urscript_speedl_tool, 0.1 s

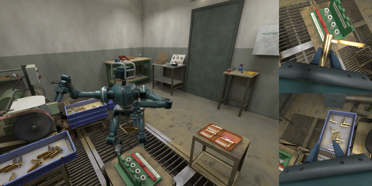R -725 442 1019, -25 78 -57, -91 0 41, 44. L -48 694 949, 0 84 -54, -100 -1 -3, 27. Base. Camera 1437, -1 36 93, 100 4 0

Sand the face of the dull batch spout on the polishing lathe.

speedl(in_tool([0.000, 0.000, 0.000, 0.00, 0.00, 0.00]), a=5) # right
rq_move(154) # right
speedl(in_tool([0.000, 0.000, 0.000, 0.00, 0.00, 0.00]), a=5) # left
rq_move(254) # left
set_base([0.012, -0.138, -0.35])
